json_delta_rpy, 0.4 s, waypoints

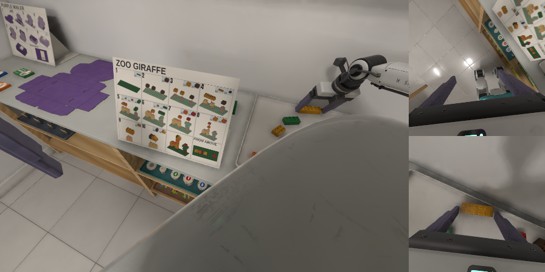R 258 -747 29, 26 -25 -93, -68 -73 0, 107. L 346 138 295, 0 0 -100, 0 -100 0, 128. Base. Head -37 52. Camera 130 -46 499, 49 -37 -78, -60 -80 0

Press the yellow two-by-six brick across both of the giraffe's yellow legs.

{"right": {"position": {"x": 0.4, "y": 0.5, "z": 1.2}, "grip": 0.65}, "head": {"pan": 0.1, "tilt": 0.0}}
